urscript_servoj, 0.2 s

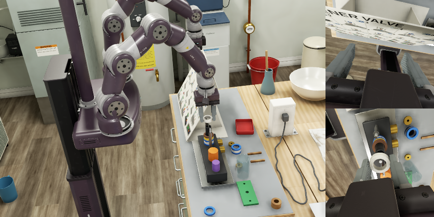R joints -17 20 27 99 0 34 -72, 420 -77 206, 1 0 -100, 100 -1 1, 39. L joints 7 6 25 96 0 52 -7, 424 234 314, 0 0 -100, 0 -100 0, 94. Torso joints 878. Base. Camera 221 -1419 1131, 1 84 -54, 99 -7 -9
servoj([-0.3004, 0.3446, 0.4661, 1.7341, -0.0013, 0.5857, -1.2613]) # right
rq_move(148) # right
servoj([0.1226, 0.1071, 0.4415, 1.6808, -0.0014, 0.9100, -0.1224]) # left
rq_move(0) # left
set_torso([0.878])
set_base([0.000, 0.000, 0.0000])

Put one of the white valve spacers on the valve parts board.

servoj([-0.2489, 0.3774, 0.4075, 1.6541, 0.0002, 0.6986, -1.3139]) # right
rq_move(164) # right
servoj([0.1214, 0.1122, 0.4406, 1.6759, -0.0020, 0.9113, -0.1208]) # left
set_base([0.000, 0.000, -0.0002])
